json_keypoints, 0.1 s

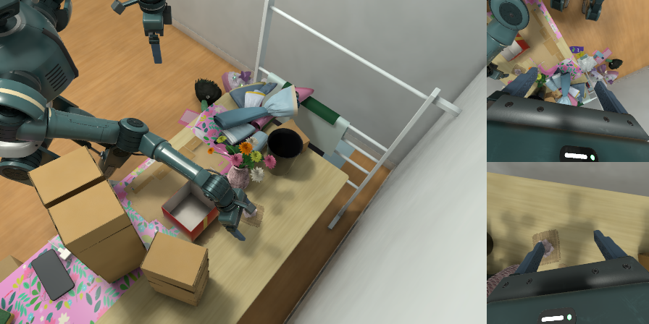R 654 -410 99, 46 -18 -87, -36 -93 0, 95. L 416 -4 463, 0 0 -100, 0 100 0, 110. Camera 521 -829 1197, 11 50 -86, 99 -9 8
{"right": {"points": [599.4, -388.7, 203.4, 674.9, -356.6, 98.5, 633.6, -464.0, 99.1]}, "left": {"points": [416.2, -3.3, 583.2, 416.1, 61.4, 463.1, 416.0, -68.6, 463.3]}}

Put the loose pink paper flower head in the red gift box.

{"right": {"points": [607.1, -368.1, 187.6, 681.0, -340.7, 83.8, 646.0, -436.5, 83.7]}, "left": {"points": [416.2, -3.4, 583.0, 416.1, 61.4, 462.9, 416.0, -68.6, 463.1]}}
